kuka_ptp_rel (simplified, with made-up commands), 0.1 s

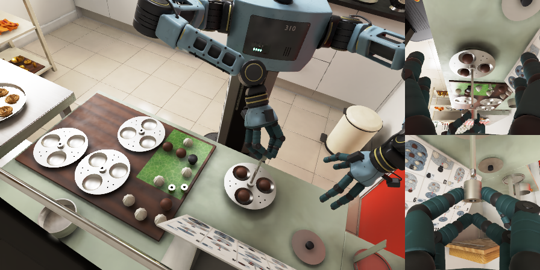R joints 112 35 -111 117 -120 49 158, 528 -11 219, 61 36 -71, -50 86 0, 16, tips 18 -16 130, 19 16 131, -19 5 127, -19 -6 127. L joints 107 35 -114 67 -49 78 9, 566 171 190, -10 -37 -92, 97 -26 0, 112, tips 19 66 131, 19 -66 131, -19 -66 131, -19 66 131. Torso joints 679. Base. Camera 973 -187 776, -65 -1 -76, -12 99 9

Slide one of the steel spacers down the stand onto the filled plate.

R: PTP_REL {A1 -0.40, A2 0.15, A3 -0.17, A4 0.26, A5 -0.76, A6 -0.04, A7 0.40}
R: GRIP(0.8)
